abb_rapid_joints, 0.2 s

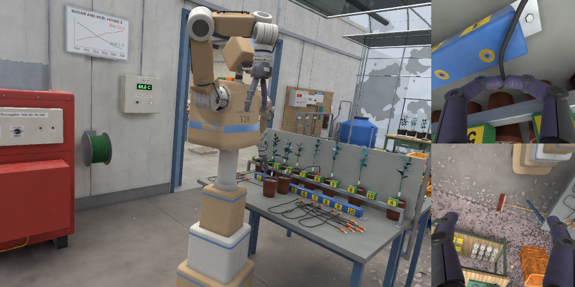R joints -4 146 32 109 -83 59 43, 274 -363 582, 0 0 -100, 0 100 0, 126, tips 0 -74 146, 0 74 147. L joints -48 77 -58 62 28 6 51, -47 713 56, 17 21 -96, -77 64 1, 0, tips 0 9 130, 0 -6 131. Torso joints 679. Base. Camera 648 -1255 625, -49 85 -18, 85 52 9
T_ROB_R: MoveAbsJ [-4.5,146.4,32.0,109.0,-83.4,59.3,42.5], vmax, fine, tool0;
T_ROB_R: g_MoveTo 126.1;
T_ROB_R: Set_thumb [0.0,-74.4,146.1];
T_ROB_R: Set_index [0.0,73.6,146.7];
T_ROB_L: MoveAbsJ [-48.1,76.9,-58.1,62.2,27.7,5.7,50.6], vmax, fine, tool0;
T_ROB_L: g_MoveTo 0.0;
T_ROB_L: Set_thumb [0.0,9.3,130.0];
T_ROB_L: Set_index [0.0,-6.1,131.1];
Set_torso [678.5];
Set_base [0.0,0.0,0.0];

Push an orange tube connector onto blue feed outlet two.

T_ROB_L: MoveAbsJ [-54.8,81.0,-61.0,68.9,37.9,2.7,44.8], vmax, fine, tool0;
T_ROB_L: Set_thumb [0.0,-3.8,120.8];
T_ROB_L: Set_index [0.0,14.9,115.5];
Set_base [0.1,0.0,0.0];
